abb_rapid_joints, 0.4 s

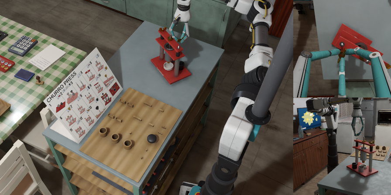R joints 121 73 -112 86 -82 99 -137, 484 -462 292, 0 0 -100, 86 -51 0, 12, tips 0 -13 199, 9 6 199, -12 6 199. Torso joints 459. Base. Camera -22 767 1461, 31 -54 -78, -87 -50 0
MoveAbsJ [121.2,73.4,-111.9,86.5,-82.1,98.6,-137.4], vmax, fine, tool0;
g_MoveTo 12.1;
Set_thumb [0.0,-12.5,199.0];
Set_index [9.4,6.2,199.0];
Set_middle [-11.9,6.5,199.2];
Set_torso [459.3];
Set_base [0.0,0.0,0.0];

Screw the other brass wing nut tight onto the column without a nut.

MoveAbsJ [120.4,73.8,-112.2,86.9,-82.8,97.4,-138.1], vmax, fine, tool0;
g_MoveTo 0.5;
Set_thumb [0.0,-0.3,194.8];
Set_index [-3.9,-2.7,193.1];
Set_middle [2.4,-5.1,193.1];
Set_base [0.0,0.1,0.0];
